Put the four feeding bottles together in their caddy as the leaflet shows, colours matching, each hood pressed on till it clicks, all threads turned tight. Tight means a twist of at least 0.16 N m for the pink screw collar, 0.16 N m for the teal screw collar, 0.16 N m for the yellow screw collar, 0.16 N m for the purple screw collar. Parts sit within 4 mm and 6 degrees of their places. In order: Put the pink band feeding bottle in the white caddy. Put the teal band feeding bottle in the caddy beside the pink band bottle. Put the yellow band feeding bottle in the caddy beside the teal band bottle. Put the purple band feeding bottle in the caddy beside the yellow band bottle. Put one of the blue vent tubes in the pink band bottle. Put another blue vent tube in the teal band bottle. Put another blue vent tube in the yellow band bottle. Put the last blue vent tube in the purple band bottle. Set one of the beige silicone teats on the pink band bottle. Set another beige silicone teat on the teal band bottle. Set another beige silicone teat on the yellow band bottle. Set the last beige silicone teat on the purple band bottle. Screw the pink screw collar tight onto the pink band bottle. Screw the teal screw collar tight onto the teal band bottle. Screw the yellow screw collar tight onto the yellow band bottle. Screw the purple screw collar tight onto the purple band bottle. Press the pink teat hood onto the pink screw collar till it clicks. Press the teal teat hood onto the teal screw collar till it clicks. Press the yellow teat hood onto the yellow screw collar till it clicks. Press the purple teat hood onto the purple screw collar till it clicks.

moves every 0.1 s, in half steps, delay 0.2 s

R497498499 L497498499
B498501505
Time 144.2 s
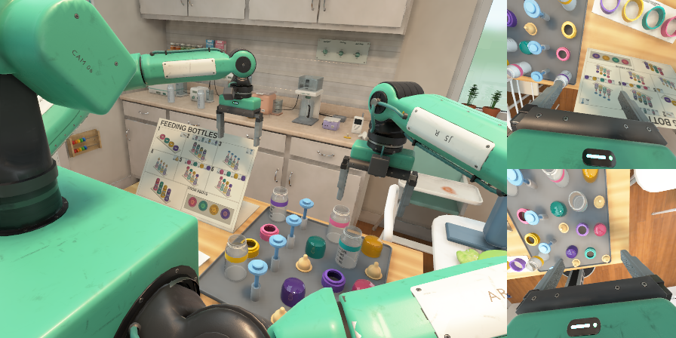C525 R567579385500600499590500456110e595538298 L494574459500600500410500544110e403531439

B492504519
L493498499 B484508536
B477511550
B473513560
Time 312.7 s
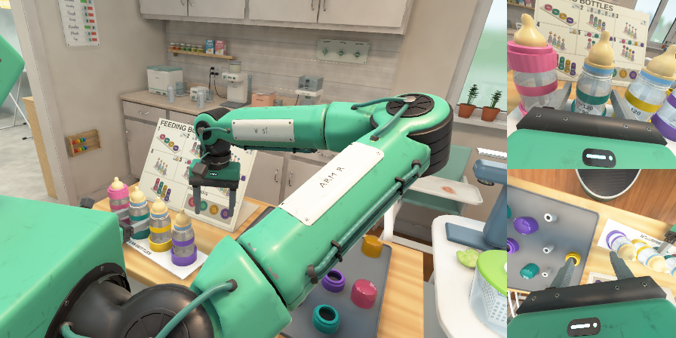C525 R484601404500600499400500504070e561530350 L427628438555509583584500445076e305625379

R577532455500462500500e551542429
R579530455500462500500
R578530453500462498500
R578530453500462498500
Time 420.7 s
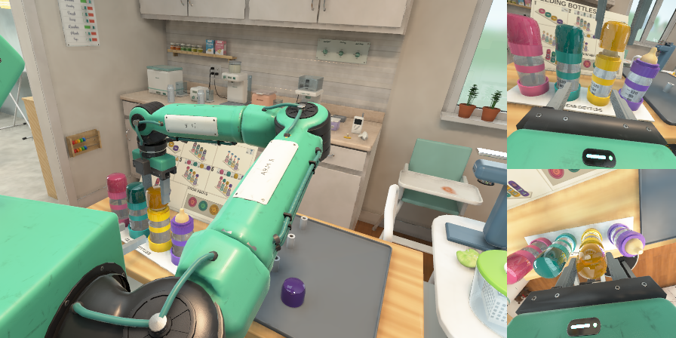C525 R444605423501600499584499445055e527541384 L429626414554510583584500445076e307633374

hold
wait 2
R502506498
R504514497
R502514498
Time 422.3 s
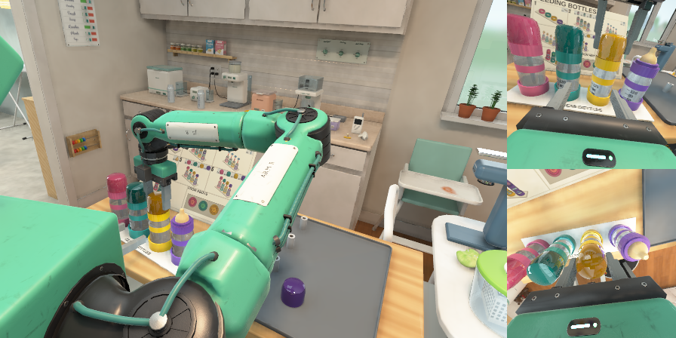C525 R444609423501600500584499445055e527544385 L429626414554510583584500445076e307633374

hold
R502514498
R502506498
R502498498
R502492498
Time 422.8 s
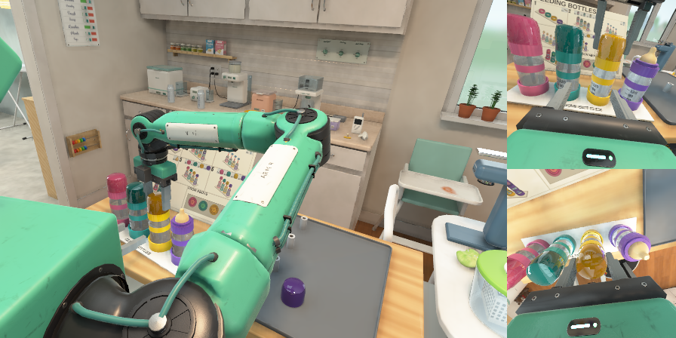C525 R444609423500600500584500445055e527544385 L429626414554510583584500445076e307633374

R502490498
R501490496
hold
hold
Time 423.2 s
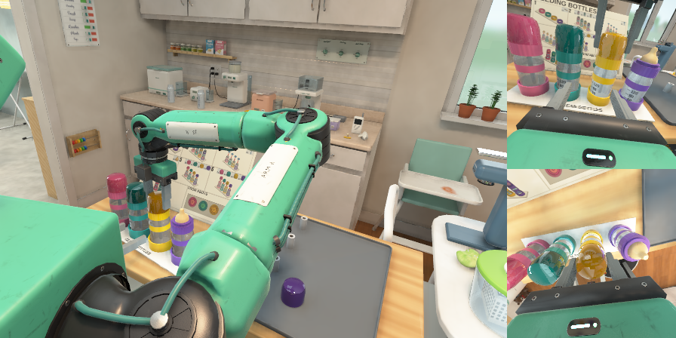C525 R444608423501600499584499445055e527544385 L429626414554510583584500445076e307633374

hold
R502502498
R502506498
hold
R500502498
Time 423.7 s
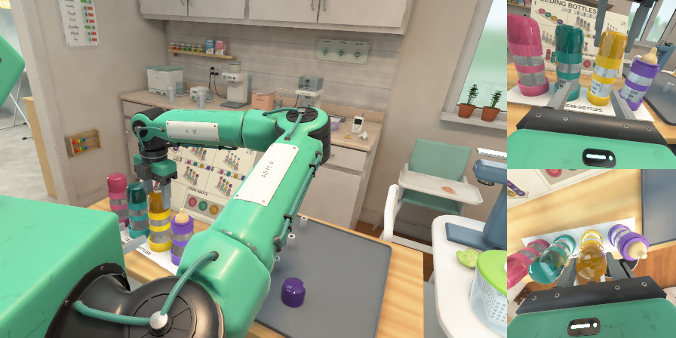C525 R444608423501600500584499445055e528543385 L429626414554510583584500445076e307633374

hold
hold
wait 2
R502500498500500500514
hold
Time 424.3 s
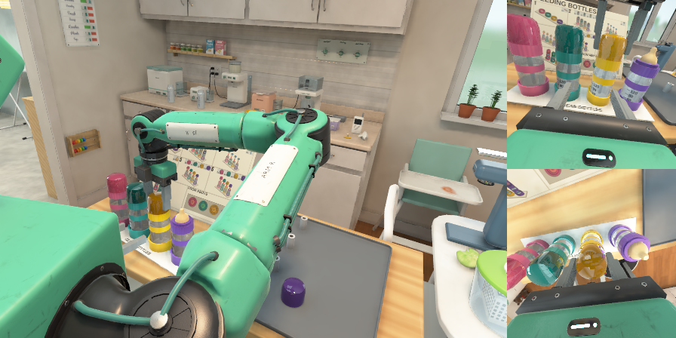C525 R444609423501600500584499445055e527544385 L429626414554510583584500445076e307633374

hold
hold
R499490496e498490498
R499476496
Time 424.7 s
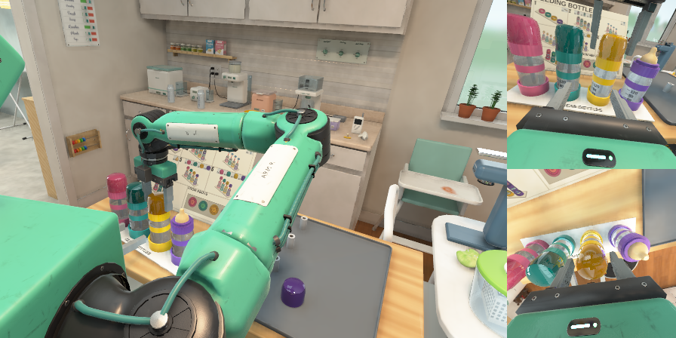C525 R444609423501600499584499445069e527544385 L429626414554510583584500445076e307633374

R502452498
R504426497
R515420492
R538436481
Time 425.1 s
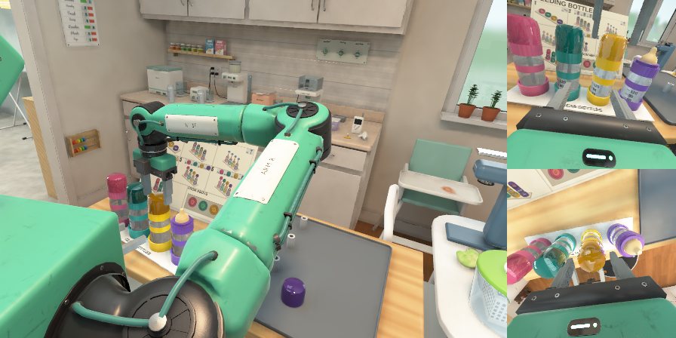C525 R444602423501600500584499445069e527541384 L429626414554510583584500445076e307633374

R563466471
R584498462e573500456
R591520457
R593526455
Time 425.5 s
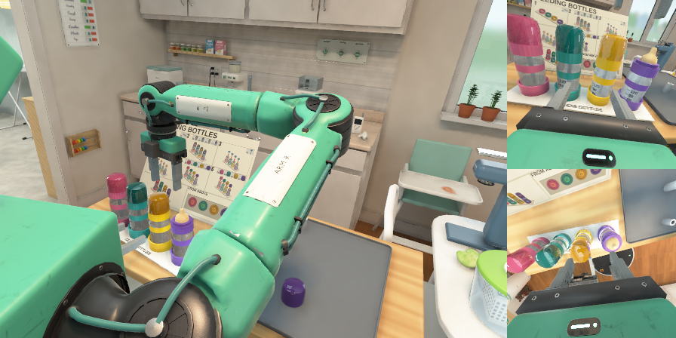C525 R452591420501600500584499445069e534536378 L429626414554510583584500445076e307633374

R593528457
R591528457
R591530457e572526434
R589534458e567526430
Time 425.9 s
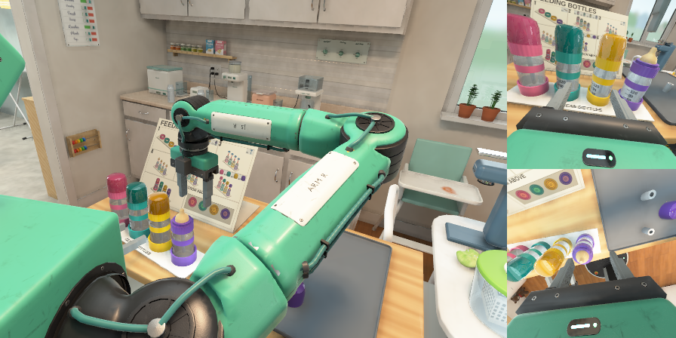C525 R474597410500600500584500445069e552540366 L429626414554510583584500445076e307633374

R587536458e563532429
R587538458e560538425
R587538460e556538422
R587538458e551538416
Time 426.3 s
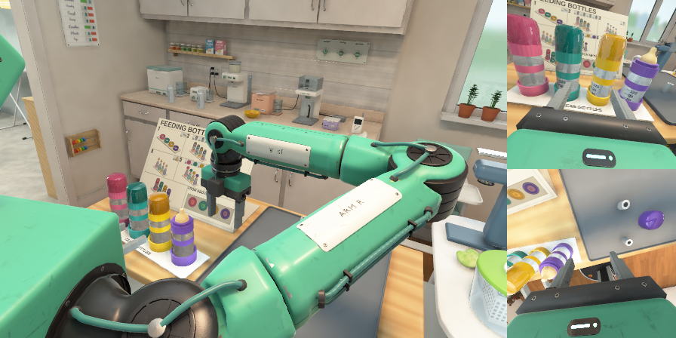C525 R491604402500600500584500445069e568546350 L429626414554510583584500445076e307633374

R587538458
R587538460
R585536460
R585538460
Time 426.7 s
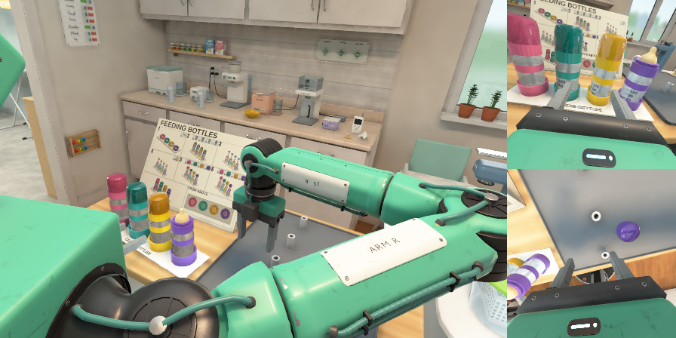C525 R512614392500600500584500445069e579555332 L429626414554510583584500445076e307633374

R576536463
R562536469
R543532478
R524526487
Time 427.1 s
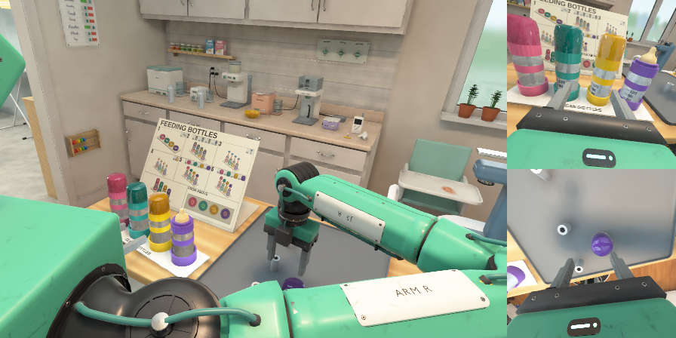C525 R530622384500600499584500445069e585564312 L429626414554510583584500445076e307633374

R511516492
hold
hold
hold
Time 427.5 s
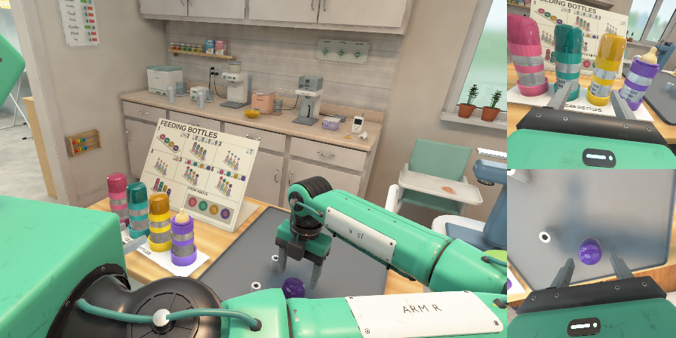C525 R535628381500600499584499445069e586567305 L429626414554510583584500445076e307633374

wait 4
R496498501
R494498501
hold
hold
hold
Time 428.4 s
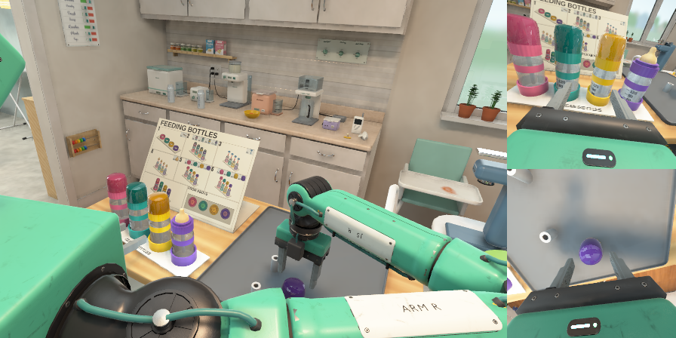C525 R535628381500600499584499445069e586567305 L429626414554510583584500445076e307633374

R497512496
R496526499
R496540499e501500506
R496548499e499498510
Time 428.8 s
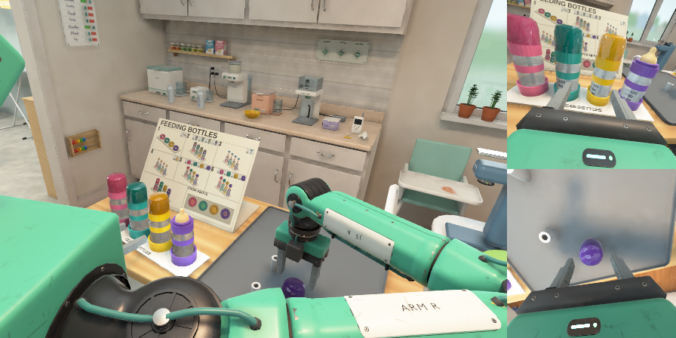C525 R535629381500600499584499445069e586567305 L429626414554510583584500445076e307633374

R498540498e499506510
R498526498e502506502
R498510498
hold
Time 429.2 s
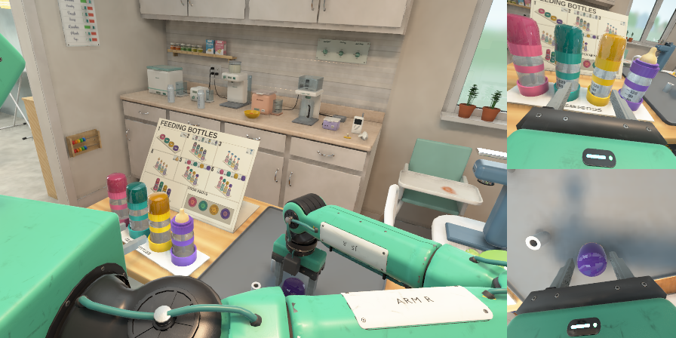C525 R534639382500600499584499445069e586568307 L429626414554510583584500445076e307633374

R498498498
hold
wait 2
R500498498500500500460
R500498498500500500460
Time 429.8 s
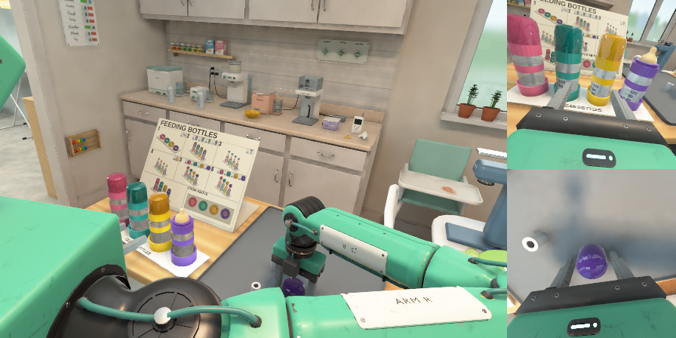C525 R534640382500600499584499445069e586568307 L429626414554510583584500445076e307633374

R498498498500500500460
R498498498502500500490
R498488498502500500490
R496474499500500500490
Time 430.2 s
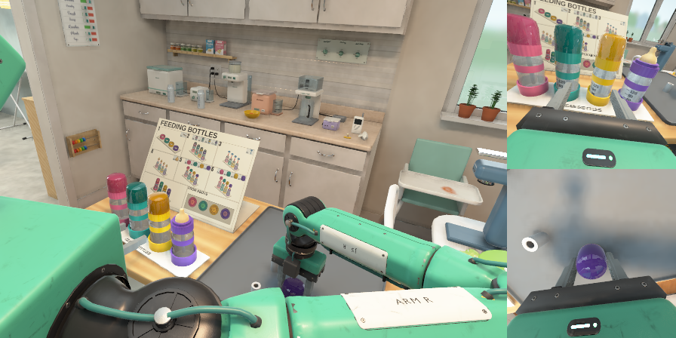C525 R534640382500600499584499445055e586568307 L429626414554510583584500445076e307633374

R482454504
R461436513
R440430522
R423438529e483462581
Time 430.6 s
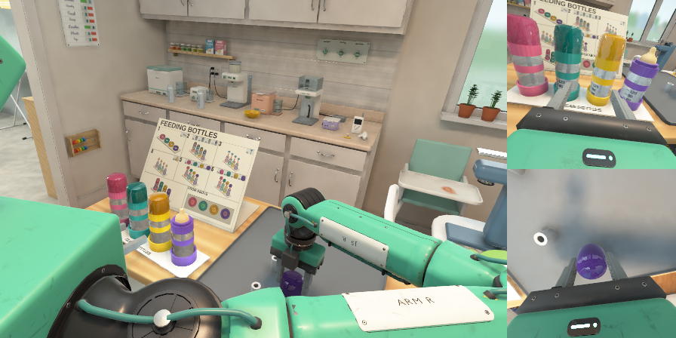C525 R532633382500600500584500445055e586567307 L429626414554510583584500445076e307633374

R413444532e474454592
R410446534
R410446534
R412446532
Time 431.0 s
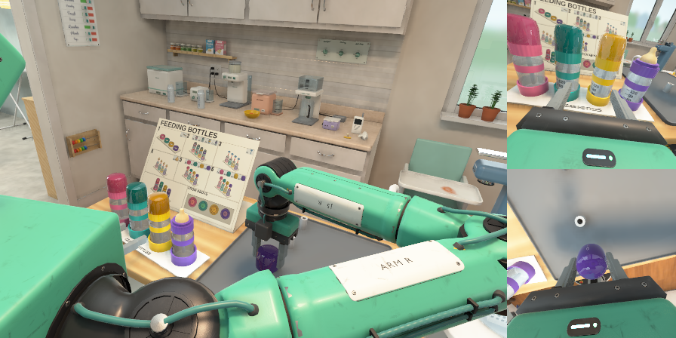C525 R516620389501600499584499445055e582559323 L429626414554510583584500445076e307633374

R412446532
R412446532e447456582
R412446532e440454579
R412446532e436458575
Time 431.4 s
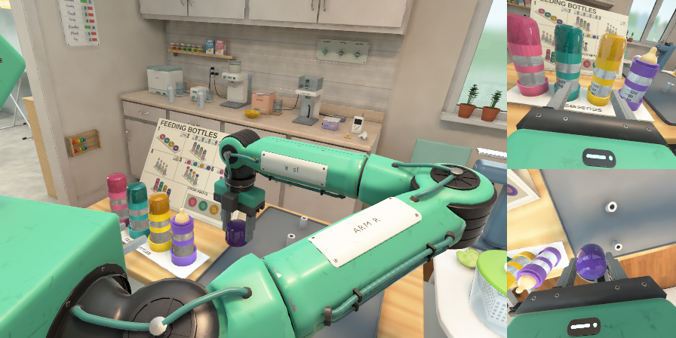C525 R497608397501600499584499445055e574551342 L429626414554510583584500445076e307633374

R412448534e431462572
R410452534e428464566
R415466532e429472560
R427488526 L500498498
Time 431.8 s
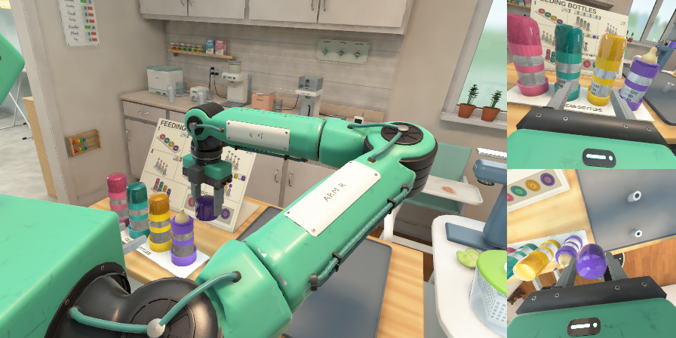C525 R480598404501600499584499445055e560541359 L429626414554510583584500445076e307633374

R448506517
R473518508
R490518501
hold
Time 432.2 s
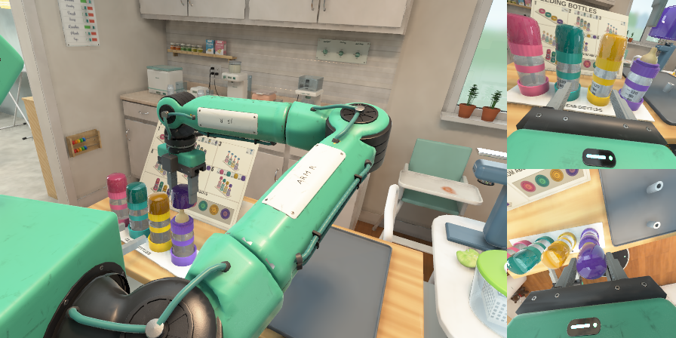C525 R464596411501600499584499445055e547537370 L429626414554510583584500445076e307633374

R500500498
hold
hold
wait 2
R502500498
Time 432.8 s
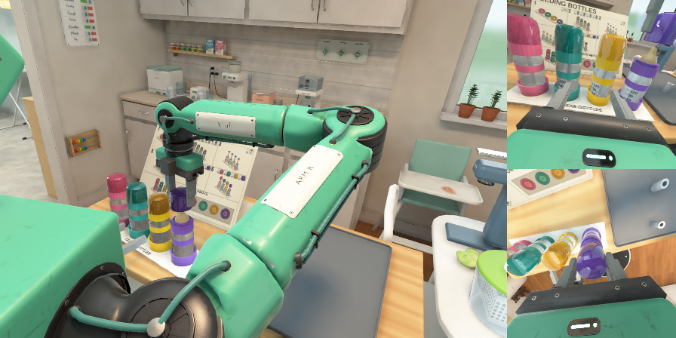C525 R463597411501600500584499445055e546538371 L429626414554510583584500445076e307633374

R504500497
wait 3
R500506498
R500516498
R500528498
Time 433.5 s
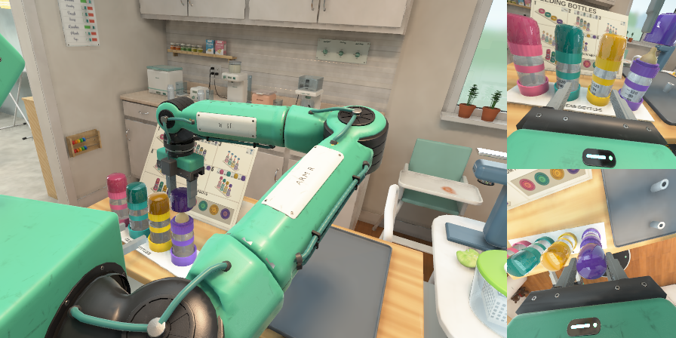C525 R463598411501600500584499445055e546539371 L429626414554510583584500445076e307633374

R500532498
R500526498
R500516498
hold
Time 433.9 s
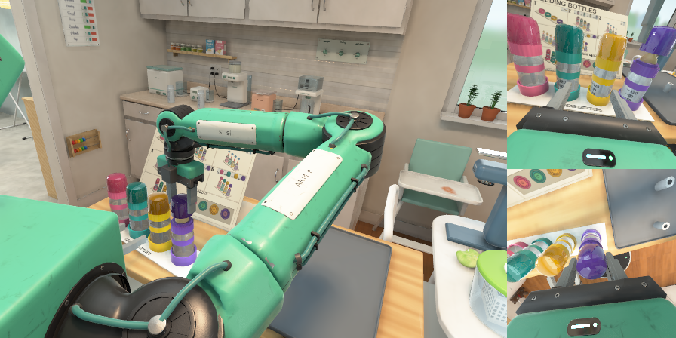C525 R463603411501600500584499445055e546541372 L429626414554510583584500445076e307633374

R500502498
hold
hold
hold
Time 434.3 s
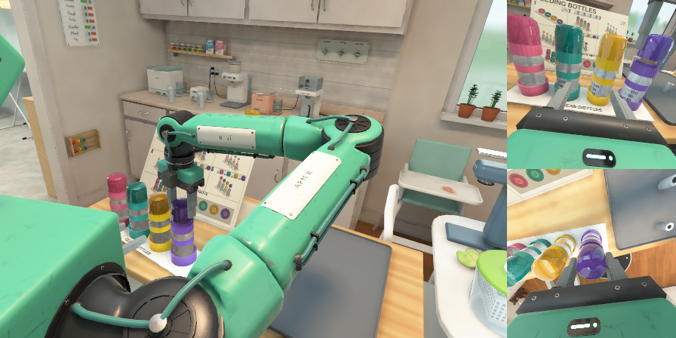C525 R463606411501600500584499445055e547543372 L429626414554510583584500445076e307633374

R501506496
R499514496
R500514498e498502502
R500510498
R500506498
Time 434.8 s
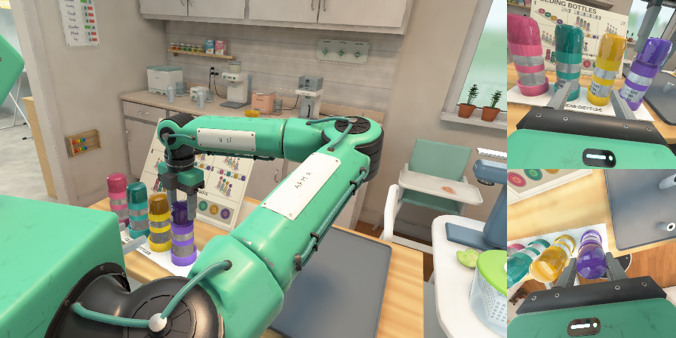C525 R463607411501600500584499445055e547544373 L429626414554510583584500445076e307633374

R500504498
hold
R502504498
hold
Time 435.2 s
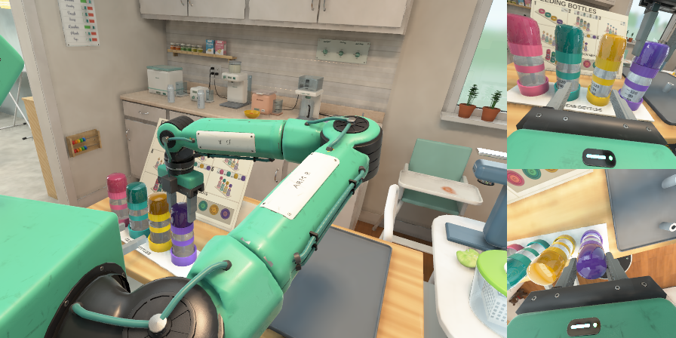C525 R463609411501600500584499445055e546543373 L429626414554510583584500445076e307633374

hold
R502510498
R502514498
R502520498
R502524498
R502524498
R502522498
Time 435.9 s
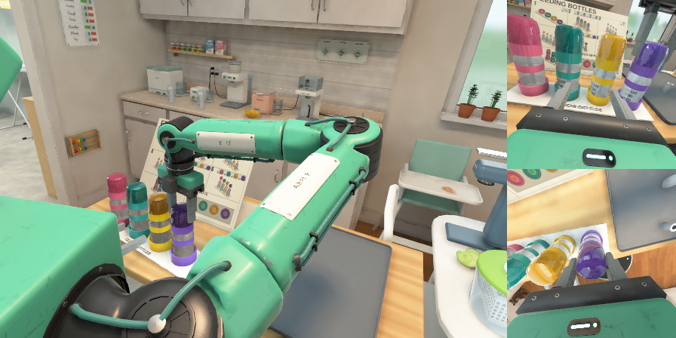C525 R463609411500600500584500445055e546544373 L429626414554510583584500445076e307633374

R502514498
R502506498
R502498498
R502492498
R501490496
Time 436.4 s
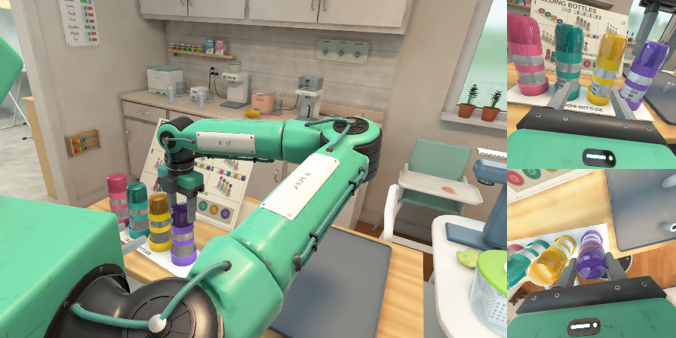C525 R463609411501600500584499445055e546544373 L429626414554510583584500445076e307633374

R499490496
hold
hold
hold
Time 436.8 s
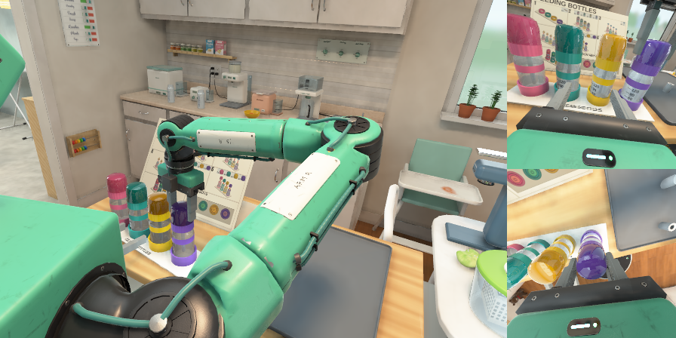C525 R463608411501600500584499445055e547543373 L429626414554510583584500445076e307633374

R502502498
R502504498
R499504496
R499502496
hold
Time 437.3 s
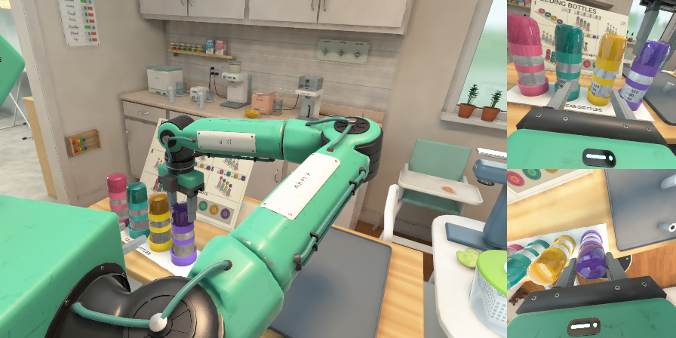C525 R463609411501600500584499445055e547544373 L429626414554510583584500445076e307633374

hold
R500498498500500500521
hold
hold
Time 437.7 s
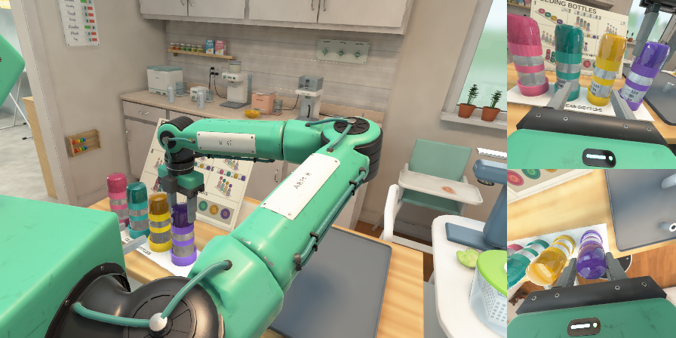C525 R463609411501600500584499445059e547544373 L429626414554510583584500445076e307633374

hold
L499498496
R500488498 L495490491
R500472498 L490484483
R500448498 L487478478
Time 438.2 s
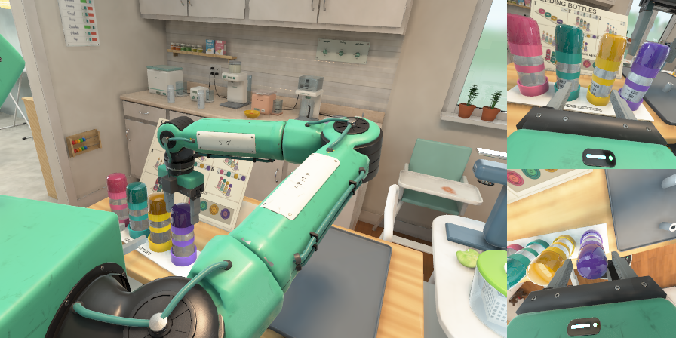C525 R463609411501600500584499445076e546544373 L429626414554510583584500445076e307633374

R499428496e496466488 L487476476
R496420488e492458487 L489478477
R489420481 L492484483502500500500
R484436474 L495490491
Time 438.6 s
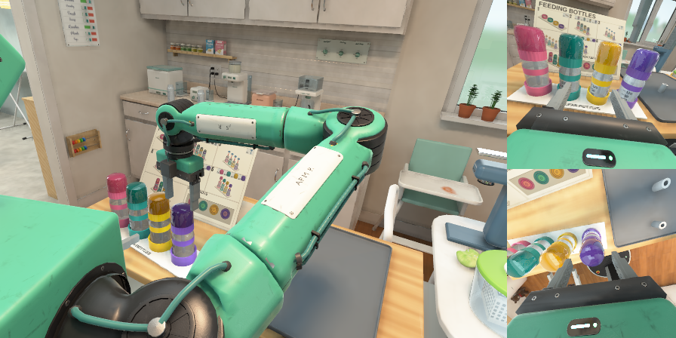C525 R463597410500600500584499445076e546539371 L426621409554510583584500445076e305632373

R482454468
R484472472
R489482481
R495490491
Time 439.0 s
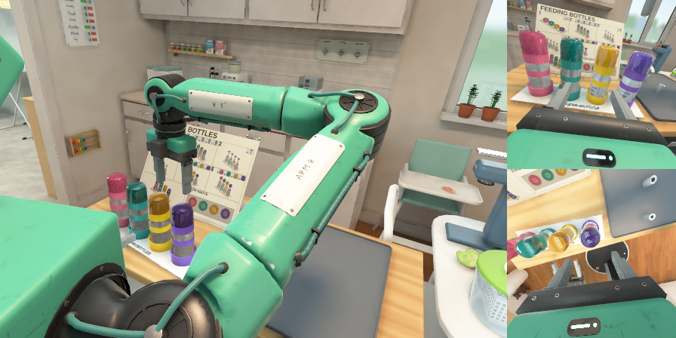C525 R459584405501600500584499445076e545532369 L425620408554509583584500445076e305632373

hold
hold
hold
hold
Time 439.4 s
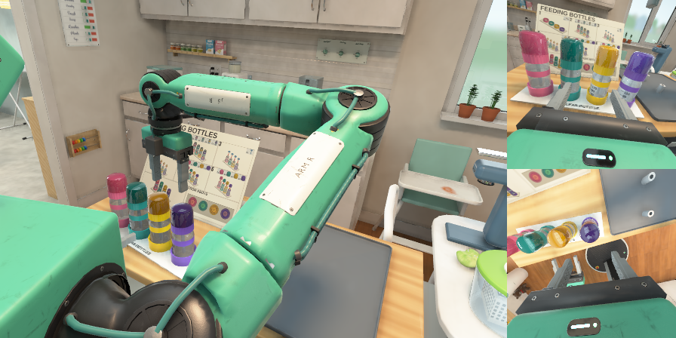C525 R458583404501600500584499445076e544530369 L425620408554509583584500445076e305632373

hold
hold
hold
hold
